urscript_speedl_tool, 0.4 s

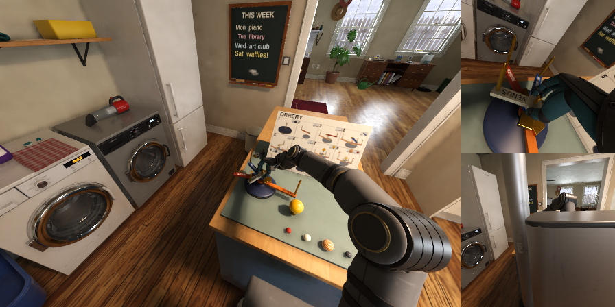R 146 519 491, -24 97 -6, -28 -1 96, 25, tips 13 21 104, 21 58 105, 6 59 105. Base. Head 24 39. Camera 1479, 0 63 78, 100 0 0

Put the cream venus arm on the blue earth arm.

speedl(in_tool([0.000, 0.000, 0.000, 0.00, 0.00, 0.00]), a=5)
rq_move(178)
set_thumb([-0.008, -0.078, 0.032])
set_index([0.007, 0.045, 0.015])
set_middle([0.001, 0.041, 0.013])
set_base([0.000, 0.000, 0.000])
set_head([0.00, 0.00])
